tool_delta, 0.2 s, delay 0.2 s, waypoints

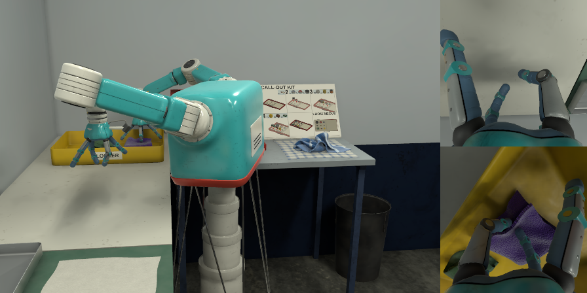R -380 535 2101, 1 100 1, 11 1 -99, 13, tips 0 -14 123, 92 0 112, 0 13 123, -93 0 112. L -374 412 1342, 0 100 0, 76 0 -65, 25, tips 0 19 123, 95 0 110, 0 -19 123, -96 0 109. Base. Camera 573, 0 26 97, 100 0 0

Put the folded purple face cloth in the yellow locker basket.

R500496499508499500520t500490500i504500497m500511500r497500497 L500500500500500501499t500500500i501500498m500499500r500500501
